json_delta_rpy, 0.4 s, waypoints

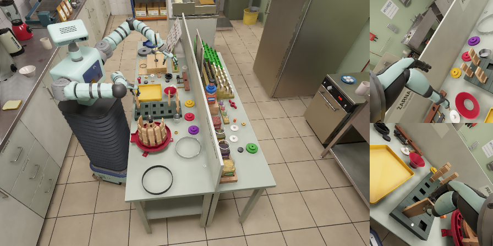R 271 151 164, 1 1 -100, 93 36 1, 6, tips 13 29 104, 18 48 105, 3 47 105. L 493 345 343, 0 0 -100, -100 0 0, 81, tips 13 10 103, 18 -89 104, 3 -90 105. Base. Camera 937 -976 1221, -16 65 -74, 97 24 0

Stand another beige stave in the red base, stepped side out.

{"right": {"position": {"x": -0.3, "y": 0.3, "z": 35.8}, "grip": 0.00, "thumb": {"thumb_x": 1.7, "thumb_y": 13.7, "thumb_z": -4.4}, "index": {"index_x": 0.0, "index_y": -8.0, "index_z": -3.0}, "middle": {"middle_x": 0.2, "middle_y": -3.4, "middle_z": -1.4}}, "left": {"position": {"x": -0.1, "y": 0.0, "z": 0.1}, "rotation": {"roll": 0.0, "pitch": -0.1, "yaw": 0.0}}, "base": {"forward": -0.1, "left": 0.1, "turn_left": 0.0}}
